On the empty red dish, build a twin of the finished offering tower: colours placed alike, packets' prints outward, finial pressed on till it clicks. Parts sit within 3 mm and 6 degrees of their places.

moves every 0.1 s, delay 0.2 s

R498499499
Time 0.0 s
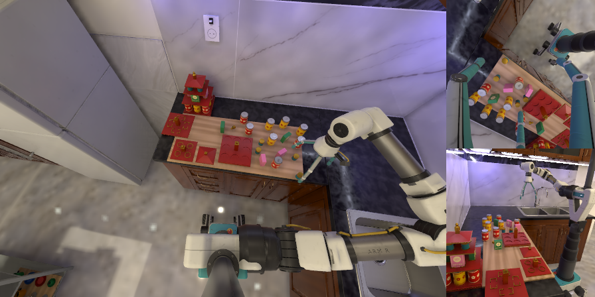C563 R595678319500600500400500503175t500404700i583548700m417548700e638619242

hold
Re503504499
R499499499e503501499
R499500499e504499499
Re505496499
Re505495499
Re505492499
Re505492499
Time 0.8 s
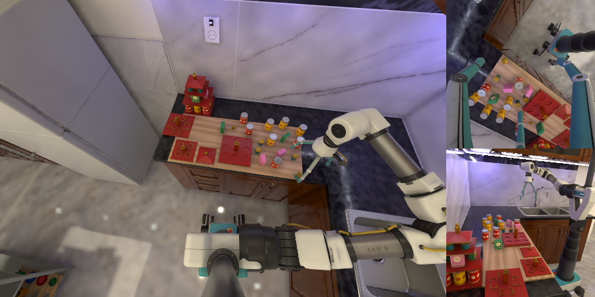C563 R595681320500600500400500503175t500404700i583548700m417548700e638620243

Re506491499
Re506491499
Re506490499
Re505490499
R499498499e505491499
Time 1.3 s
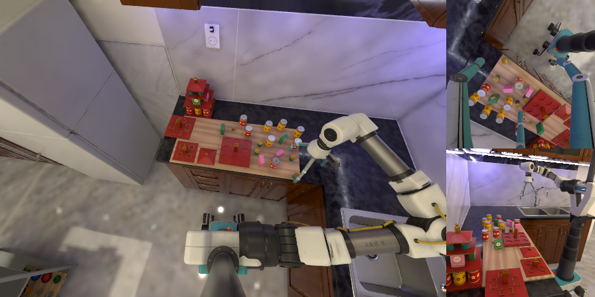C563 R595691322500600500400500503175t500404700i583548700m417548700e639624246

Re504493499
Re504495499
Re504497499
R498498499
hold
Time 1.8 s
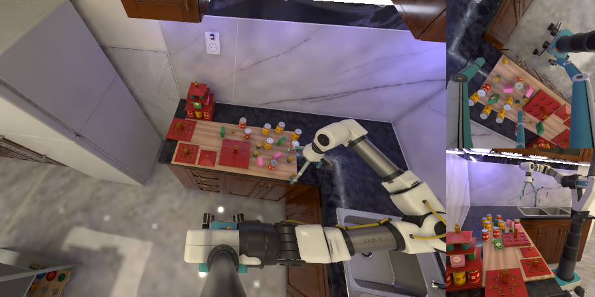C563 R595702324500600500400500503175t500404700i583548700m417548700e641628248

hold
hold
hold
B504500500
B516501500
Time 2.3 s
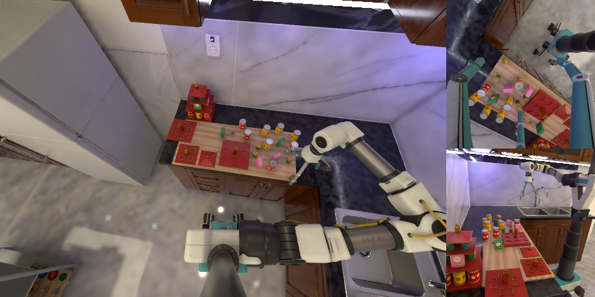C563 R595705324500600500400500503175t500404700i583548700m417548700e641630248

B533502501
B546503501
B551503501
B547503501
B536502501
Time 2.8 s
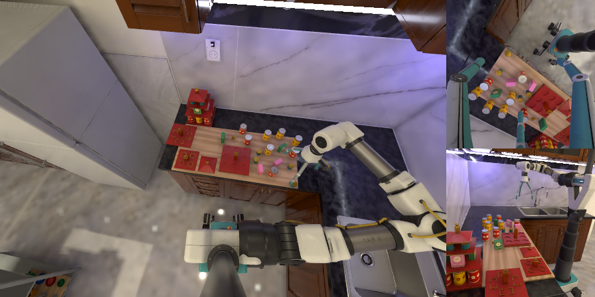C563 R595705324500600500400500503175t500404700i583548700m417548700e641630246

B519501501
hold
hold
hold
hold
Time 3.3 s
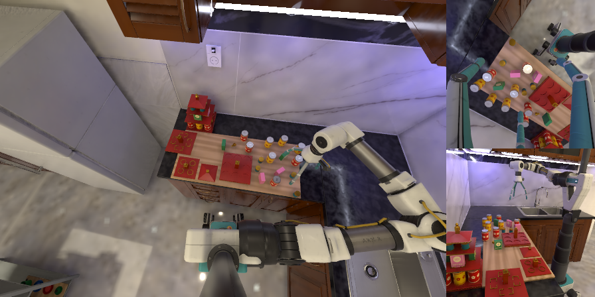C563 R595704323500600500400500503175t500404700i583548700m417548700e641630247

hold
hold
hold
hold
R499500500
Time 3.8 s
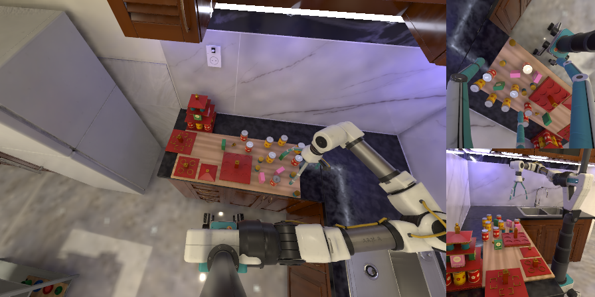C563 R595704324500600500400500503175t500404700i583548700m417548700e641630248

R501501500500501500500
R504502500501502501500e503512494
R507504501501503502500
R509506502501504503500
R510509503501505503500e505524493
R511512505501506503500e505525493
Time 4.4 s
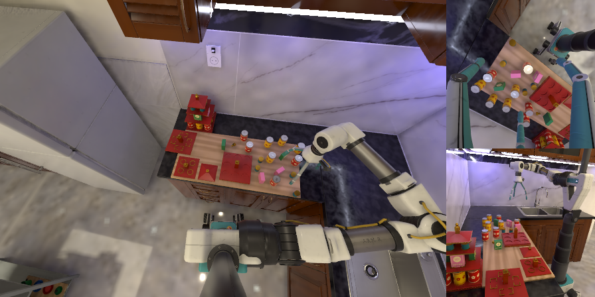C563 R596705324499600500400499504175t500404700i583548700m417548700e641632247

R512514506501506504500e505528492
R511517507501506504500e505534495
R509520508501505505500e505537495
R506523511501504505500e504538500
R502525514501503505500
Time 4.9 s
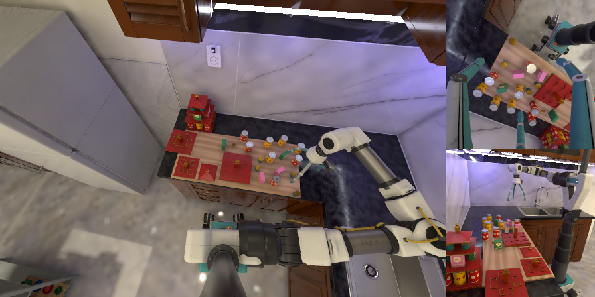C563 R601711326493600502401493512175t500404700i583548700m417548700e643641244

R498527517500503505500
R495529518500502505500e499532514
R490529521499501505500e497530519
R487528523500499504500e496522521
R482527525500497502500e494522528
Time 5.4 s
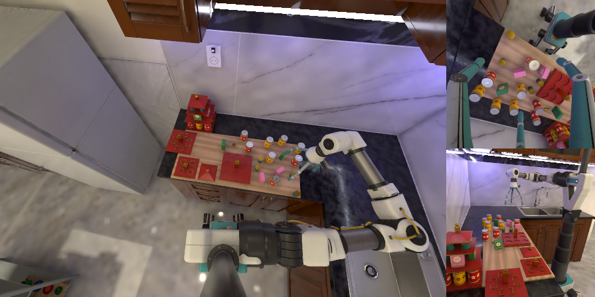C563 R602722332485599503403485517175t500404700i583548700m417548700e644659247

R479526527500496501500e493520530
R476523528500495500500e491516535
R475519529500494499500e490514536
R475516528500493497500e489509537
R477513528500493496500e488506537
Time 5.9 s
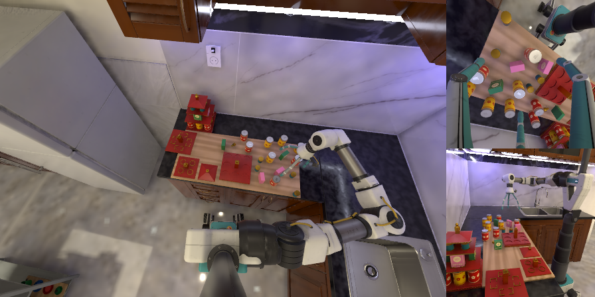C563 R595733342481598501403482514175t500404700i583548700m417548700e641668259

R478509527500492495500e487500538
R481506527501493494500e487498535
R483503525501493493500e487493534
R486501523501494493500e488491530
R488499521501494493500e489491526
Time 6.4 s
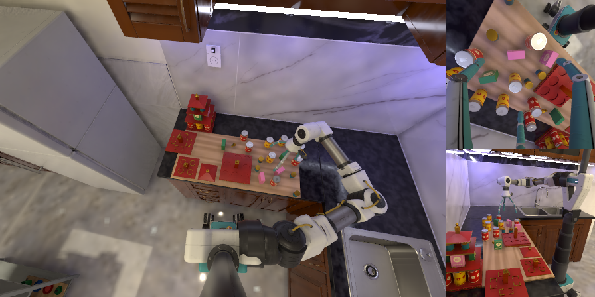C563 R587739353486599498401486504175t500404700i583548700m417548700e636671275

R491498518502495493500e491490521
R493497515502495494500e492490518
R495496512501496495500e493491515
R496496509501497496500e494493512
R497497506e497495506
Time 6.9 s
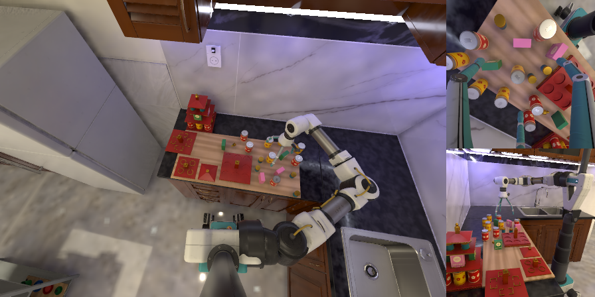C563 R584739362496600499400496495175t500404700i583548700m417548700e632667286

hold
hold
hold
hold
hold
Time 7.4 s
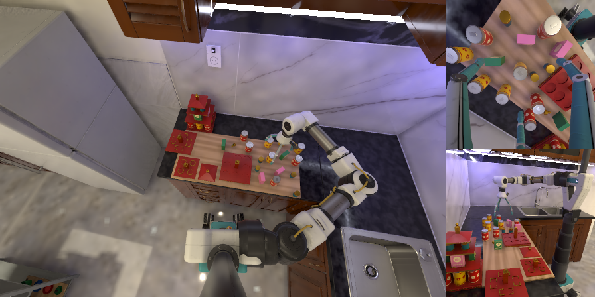C563 R583739365499600500400499493175t500404700i583548700m417548700e630665289

hold
R498497498
R498497498500500499500
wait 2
R498499499
R498503499t500506500i495497500m505497500
R498508499t500512500i490494500m510494500
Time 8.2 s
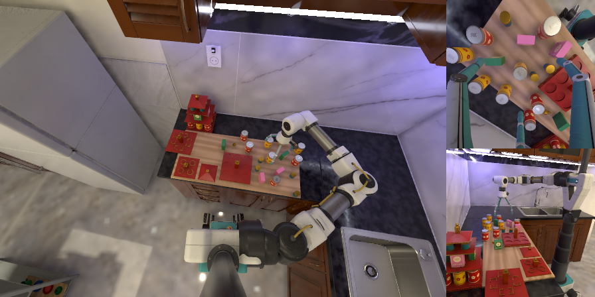C563 R583739365500600500400500493175t500404700i583548700m417548700e630665289

R499520499t500512500i490494500m510494500
R499529499t500511500i491495500m509495500
R499531498t500511500i490495500m510495500
R498525499t500511500i491495500m509495500
R498515498t500511500i491495500m509494500
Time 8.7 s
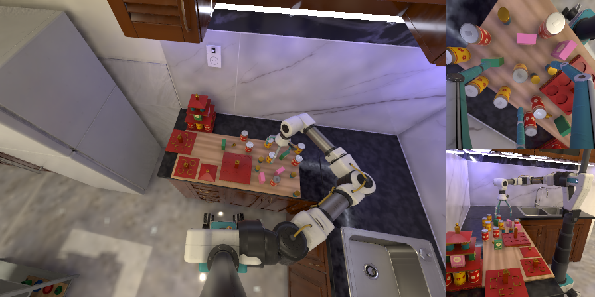C563 R583745365500600500400500493147t500421700i569540700m431540700e630667290

Rt500511500i491494500m509494500
Rt500511500i491494500m510494500
Rt500511500i490494500m510495500
R499499499t500511500i490495500m510495500
Rt500511500i490495500m510494500
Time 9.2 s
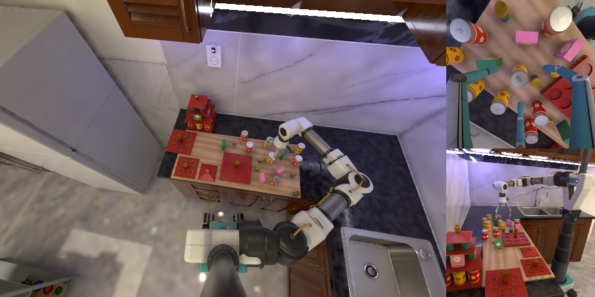C563 R583751365500600500400500493110t500440700i554531700m446531700e629669289

Rt500505500i490495500m509494500
Rt500510499i488493499m512493499
Rt500501500i500499500m501500500
R499501499t500505500i499499500m502499500
R500510500t500505500i496498500m504498500
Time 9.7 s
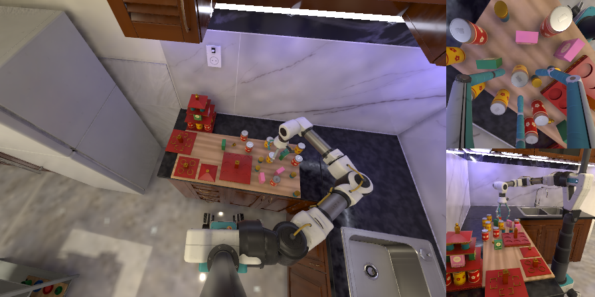C563 R583751365500600500400500493074t500455699i537522699m463521699e629669289

R500519500t500505500i496498500m504497500
R500524500t500505500i496498500m504497500
R500522500t500505500i496497500m504498500
R499516499t500505500m504498500
R499511499t500505500i496497500m505498500
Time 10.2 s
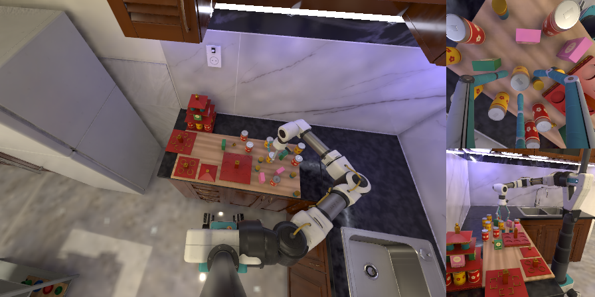C563 R583757365500600500400500493065t500462700i534520700m466519700e629671290

Rt500505500i496498500m501500500
R499502499t500505500i495498500
Rt500505500i495498500m499500500
Rt500505500i496498500
Rt500505500i496497500
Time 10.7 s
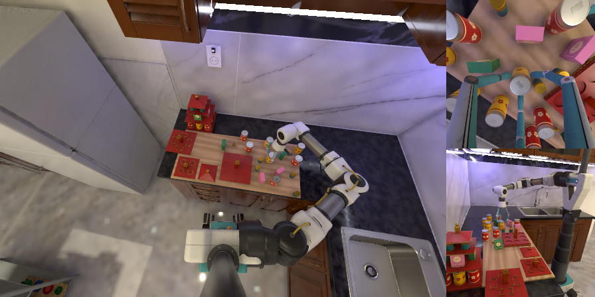C563 R583761365500600500400500493053t500470700i528516700m468519700e628673290

Rt500500499i496497500
Rt500499500i496497500
R498495499t500509498i491495497m510494498
R498483499500499501500t500518496i481489494m520489495
R495468499500498501500t500523493i474485490m528484492
R487449497500496500500i474485490m529483491
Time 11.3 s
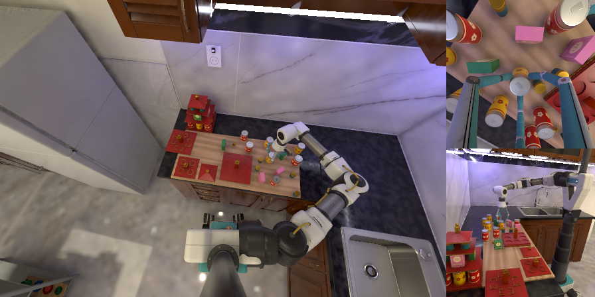C563 R583761365500600500400500493047t500474699i523513699m468518700e628673290

R475439495500494500500t500519494
R459437492500492500500i474485490
R445443490500490500500e488485521
R434453489500489500500e482488528
R428461488500488500500e476490533
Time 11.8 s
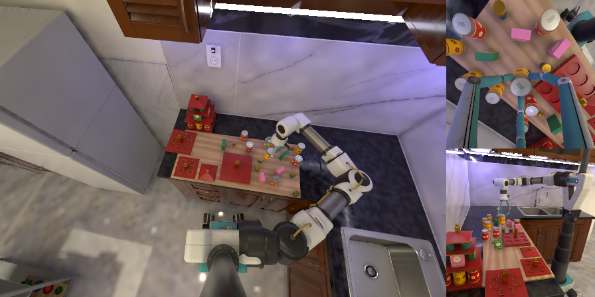C563 R574741364499600500401499486045t500476699i522513699m469519699e628668291

R424469487500488500500e470493537
R422476486500488500500e465495539
R421482486500488500500i473486490
R420488486500487500500
R420493486499487500500
